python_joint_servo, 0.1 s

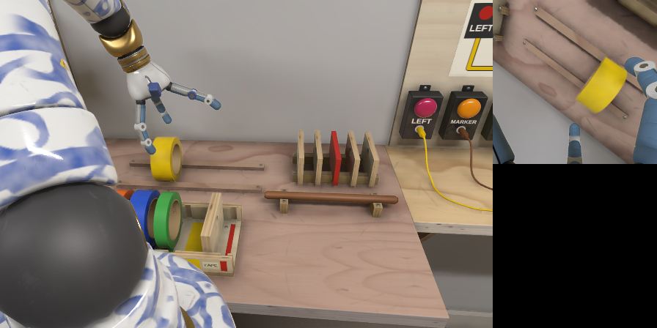R joints -36 44 -26 86 -2 58 -75, 563 88 136, 1 -34 -94, -3 94 -34, 142, tips 0 -112 126, 65 37 146, -65 37 147. Torso joints 554. Base. Camera -113 -163 527, 81 11 -58, 11 -99 -4
arm.servo_j([-0.633, 0.774, -0.453, 1.502, -0.031, 1.008, -1.302])
arm.gripper.move(0.142)
arm.move_thumb(0.000, -0.112, 0.126)
arm.move_index(0.065, 0.037, 0.146)
arm.move_middle(-0.065, 0.037, 0.147)
torso.move(0.554)
base.move(0.000, 0.000, 0.000)

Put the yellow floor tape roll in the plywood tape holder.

arm.servo_j([-0.631, 0.787, -0.449, 1.507, -0.029, 0.989, -1.298])
arm.move_thumb(0.000, -0.111, 0.127)
